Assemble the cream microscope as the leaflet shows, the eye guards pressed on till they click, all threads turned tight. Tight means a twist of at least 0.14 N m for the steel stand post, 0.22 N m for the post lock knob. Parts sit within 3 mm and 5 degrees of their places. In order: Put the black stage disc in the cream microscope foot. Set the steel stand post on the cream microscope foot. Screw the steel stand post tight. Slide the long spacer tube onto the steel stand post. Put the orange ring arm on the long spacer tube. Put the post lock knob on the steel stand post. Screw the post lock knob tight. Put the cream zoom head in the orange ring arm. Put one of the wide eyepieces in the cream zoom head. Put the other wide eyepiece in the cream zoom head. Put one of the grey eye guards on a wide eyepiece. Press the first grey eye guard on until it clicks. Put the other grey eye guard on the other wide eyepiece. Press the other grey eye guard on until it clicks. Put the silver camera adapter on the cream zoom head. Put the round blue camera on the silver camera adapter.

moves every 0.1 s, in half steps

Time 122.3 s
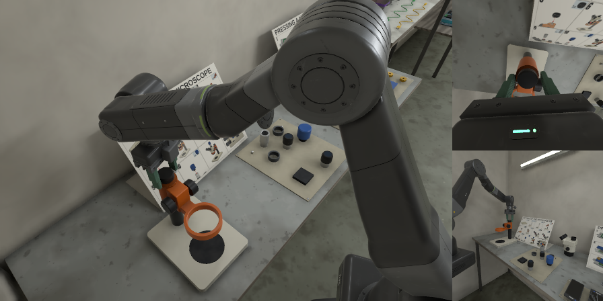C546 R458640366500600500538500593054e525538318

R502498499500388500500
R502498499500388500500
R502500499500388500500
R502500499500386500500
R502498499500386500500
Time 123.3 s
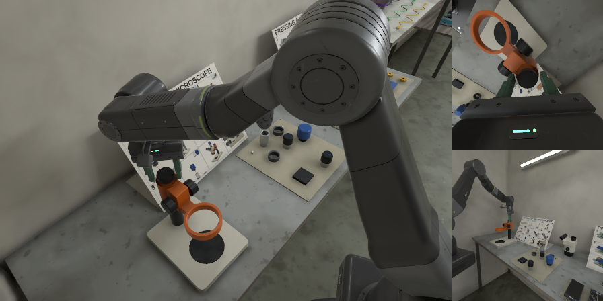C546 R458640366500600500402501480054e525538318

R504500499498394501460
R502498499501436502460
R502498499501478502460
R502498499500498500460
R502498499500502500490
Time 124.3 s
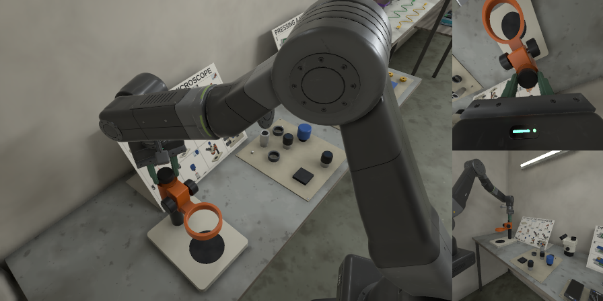C546 R458640366500600500406500466040e525538318

R502498499500612500500
R502498499500612500500
R502498499500612500500
R502498499500614500500
R502498499500614500500
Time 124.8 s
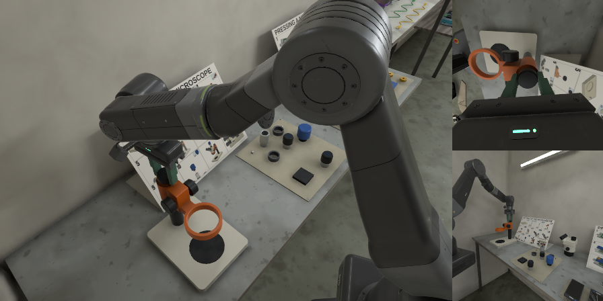C546 R458640366500600500426500567040e525538318

R502498499500612500500
R502498499500612500500
R502498499500614500500
R502498499500614500500
R502498499500612500500
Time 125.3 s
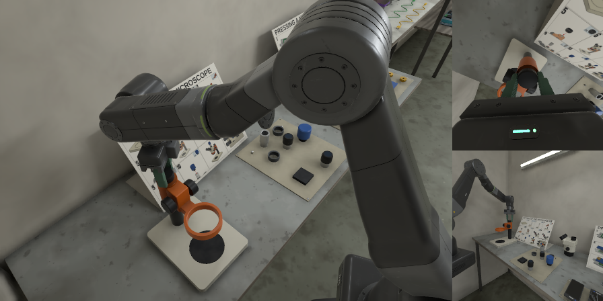C546 R458640366500600500524500597040e525538318

R502498499500612500500
R502498499500614500500
R502498499500614500500
R502498499500612500500
R502498499500612500500
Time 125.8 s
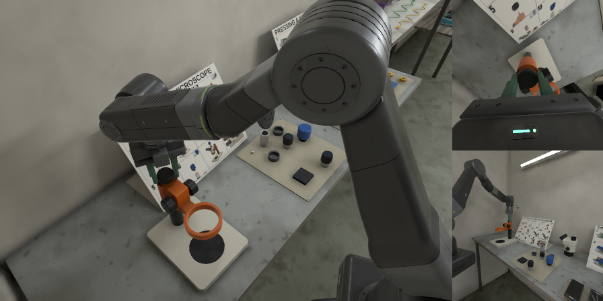C546 R458641366500600500597500525040e525538318

R502498499500614500500
R502498499500614500500
R502498499500614500500
R502498499500614500500
R502498499500614500500
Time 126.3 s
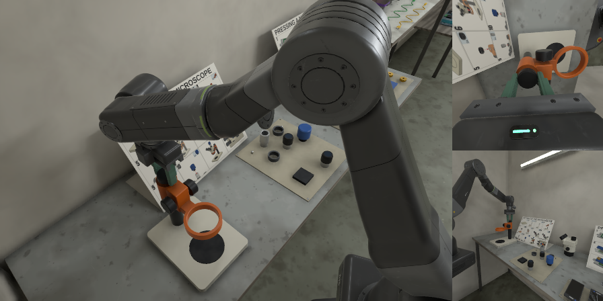C546 R458641366500600500567500426040e525538318

R502498499500614500500
R502498499500614500500
R502498499500606500500
R502498499500568500500
R502498499500526500500
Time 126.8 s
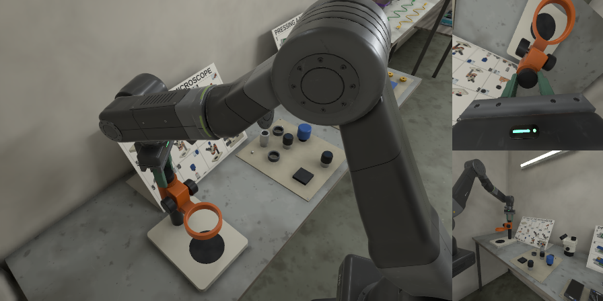C546 R458641366500600500482500402040e525538318

hold
hold
R502498499500504500514
hold
hold
hold
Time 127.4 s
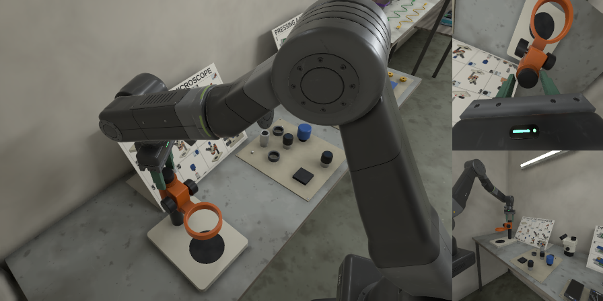C546 R458640366500600500480500402054e525538318

hold
hold
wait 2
R502480499
R502462499
R504450499
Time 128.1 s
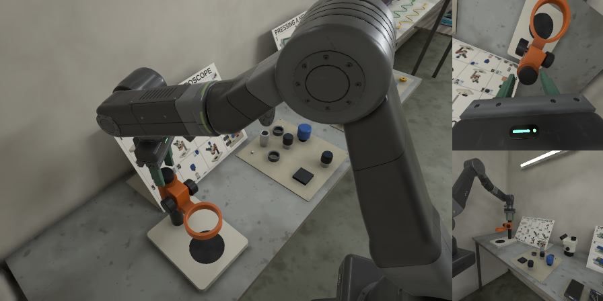C546 R458636366500600500479500402054e526537318

R501450497
R501456497
R502468499
R502482499
hold
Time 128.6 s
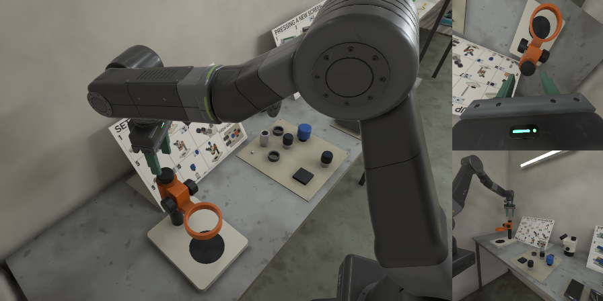C546 R458627366500600500479500402054e529535316

hold
hold
B498495500
B494485500
B489475500
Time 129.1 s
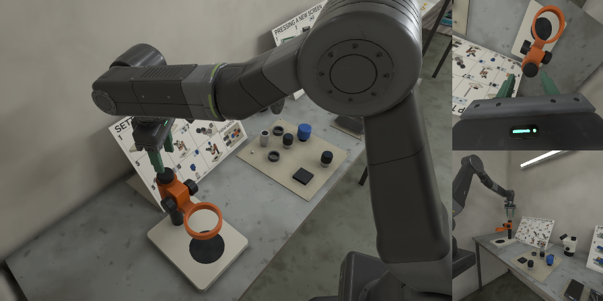C546 R461627369500600500479500402054e531535318

B485466500
B481457500
B479450500
B477446500
B475442500
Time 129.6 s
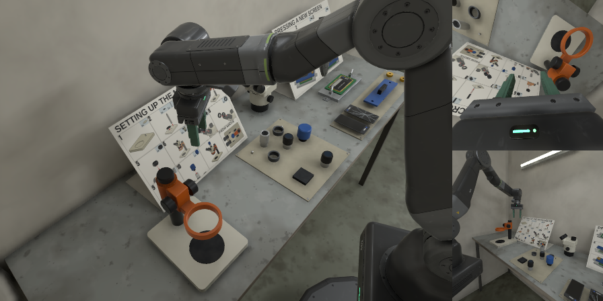C546 R481627390500600500479500402054e549535338

B474440500
B474440501
B475443501
B477447500
B480452500
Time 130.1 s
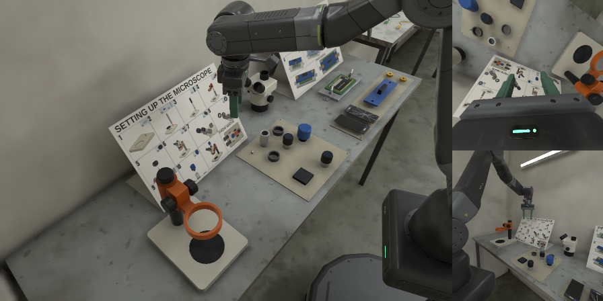C546 R504627415500600500479500402054e573535363

B483459500
B486467500
B489476500
B494486500
hold
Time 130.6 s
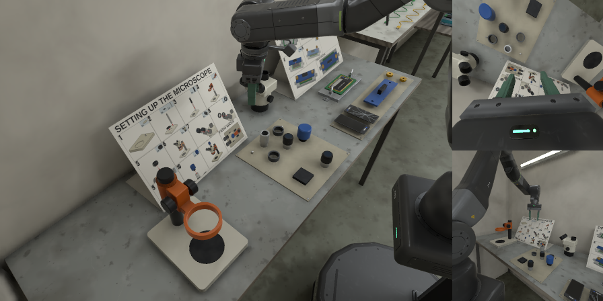C546 R515627426500600500479500402054e585535376

hold
hold
hold
hold
hold
hold
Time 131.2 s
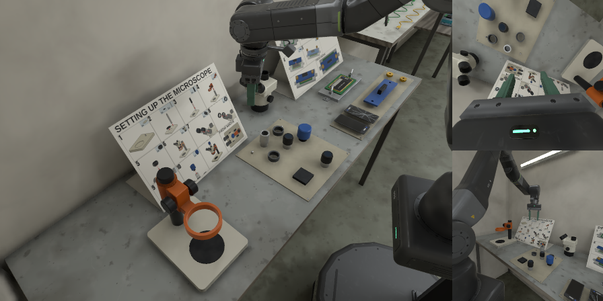C546 R514627426500600500479500402054e585535376

R506504521500494500500
R511510547500486500500
R516516573500478500500
R519518593500468500540
R521522607500458500540
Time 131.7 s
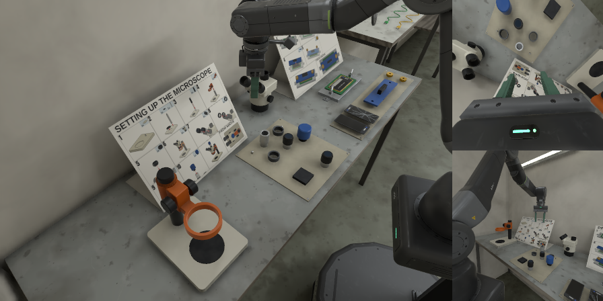C546 R517630441500600500496500400054e582539385

R523524611501452502540
R522524613501448502540
R522524613500446500540
R523526613502448499537
R523528613503450501500
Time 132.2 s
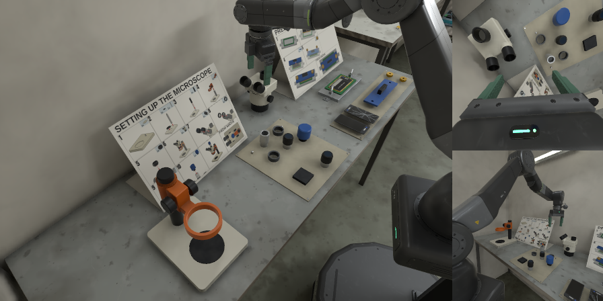C546 R523637473500600500544499410110e578551404

R522528609501452502500
R520528603500458500500
R517528583502468499500
R511526560503478501500
R508516533503488501500
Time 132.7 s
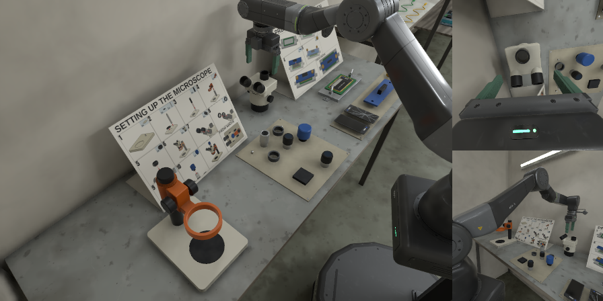C546 R527646499500600500572500431109e576569421

R505510515500494500500
R501504504
hold
hold
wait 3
R501496496
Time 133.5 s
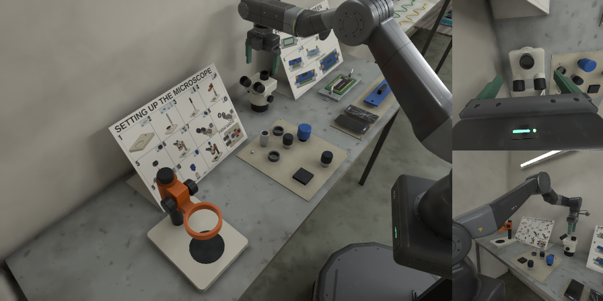C546 R528647501500600499574500433109e575572423

hold
R501498496
hold
hold
R501520497
R501546497503500501500
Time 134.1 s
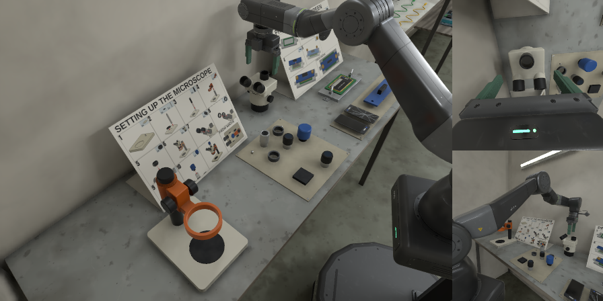C546 R528649501500600500574500433109e575572423

R501562497
R501564497
R501560497
R501550497
R501536497
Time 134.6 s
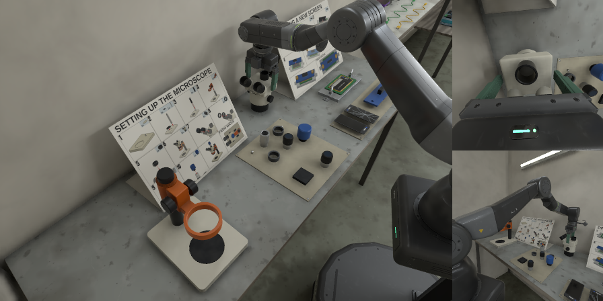C546 R528666501500600500574500433109e573577425

R501528497
R501514497
R501502497
hold
R501498497500500500460
R501498497500500500460
R501498497500500500460
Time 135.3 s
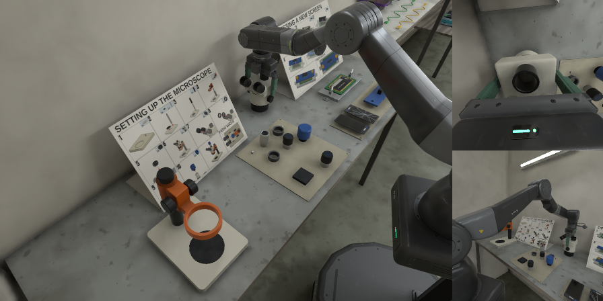C546 R528670501500600500574500433109e572579426

hold
hold
R501498497500500500460
R501498497500500500490
R501498497500500500490
R501498497500500500490
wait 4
R501476497500498500500
R500452494500496500500
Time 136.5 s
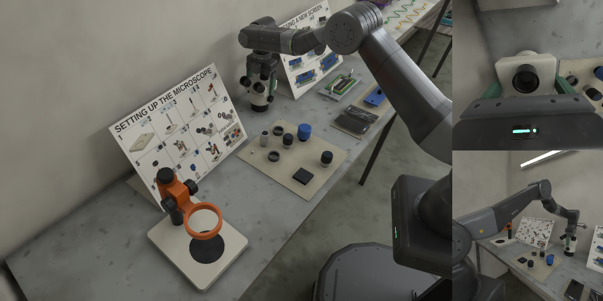C546 R528670500500600500574500433096e573578426

R495426480503492501500
R490412461503488501500
R484418444500484500500
R482434432500482500500
R479448423500482500500
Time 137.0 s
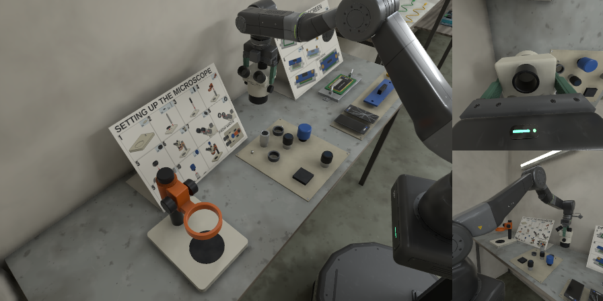C546 R524652489500600500582500443096e574564416

R477452419500480500500
R477458417500478500500
R477462417500478500500
R478464414500478500500
R477468413500478500500
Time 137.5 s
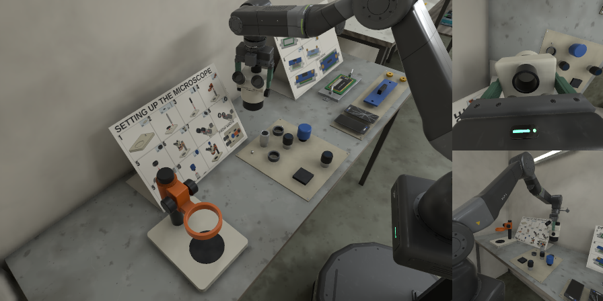C546 R517642467500600500592500461096e575552401

R477470413500476500500
R476470415500476500500
R476468415500476500500
R477470413500474500500
R477470413500474500500
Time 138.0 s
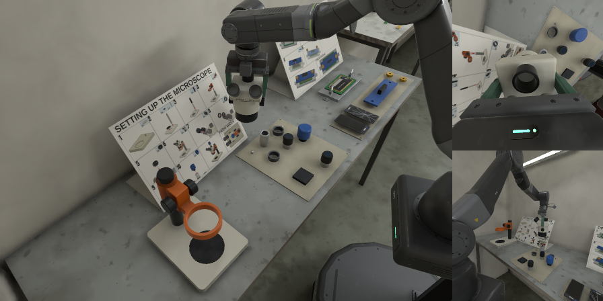C546 R510636443500600500599500484096e577543387

R476470415500474500500
R476470415500474500500
R476470415500474500500
R478470414500472500500
R478470414500472500500
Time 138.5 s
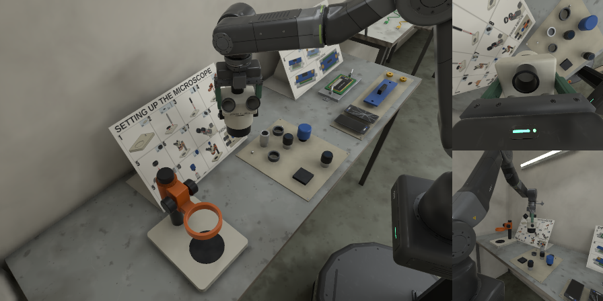C546 R503630420500600500599500510096e578539375

R478470414500474500500
R476470415500474500500
R476470415500474500500
R478472414498476501500
R478472416499476503500
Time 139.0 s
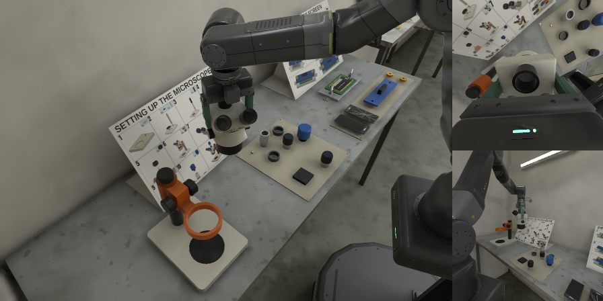C546 R496624396501600500594499534096e578536364

R477470417501476502500
R476470415500476500500
R478472414500476500500
R478474416500478500500
R478476416500480500500
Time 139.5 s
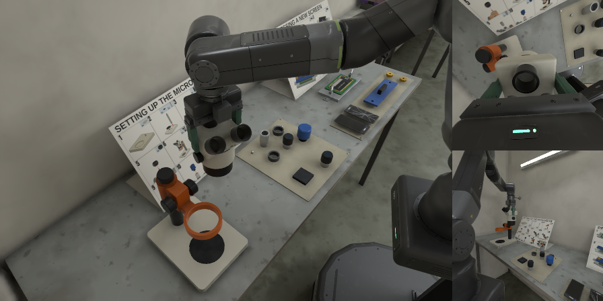C546 R489618372500600501584499555096e577536354

R476482415500480500500
R476488415500480500500
R477498419499482503500
R482510426499484503500
R487526445500486500500
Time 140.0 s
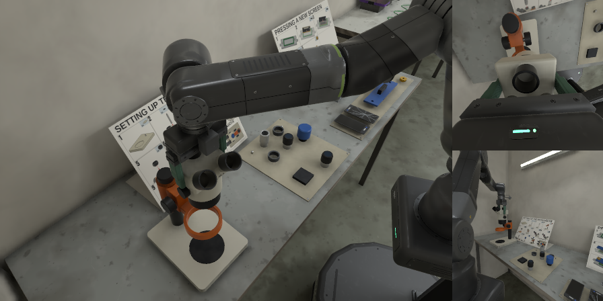C546 R482619349500600500572500569096e573540345

R492534465500490500500
R497528486500494500500
R503516497
R504502501
hold
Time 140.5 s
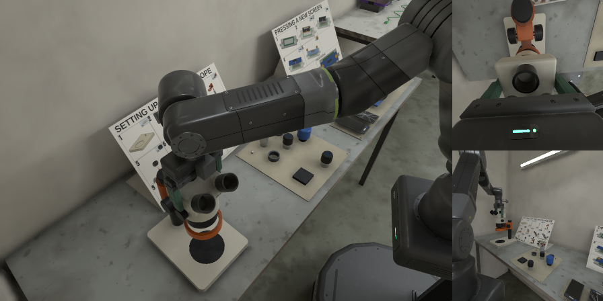C546 R481627344500600501569499573096e570542342

hold
hold
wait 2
R504492505
R505492507
hold
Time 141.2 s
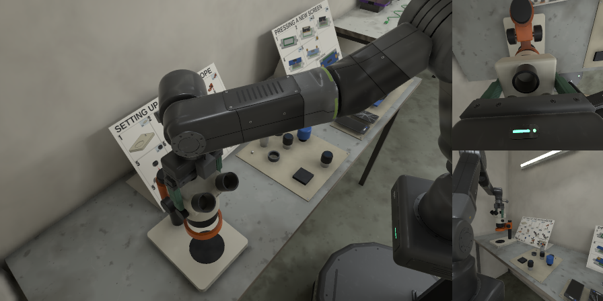C546 R481627345500600501569499573096e570542342

hold
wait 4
R504506501
R504518501
R504516501498500501500
R505508502
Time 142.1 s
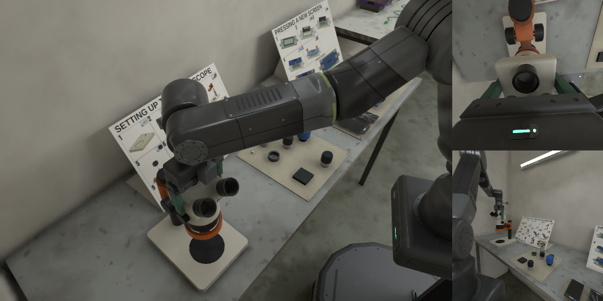C546 R481631345500600500569500573096e569543342

R505506502
R503504501
R502500499
R503494501
hold
hold
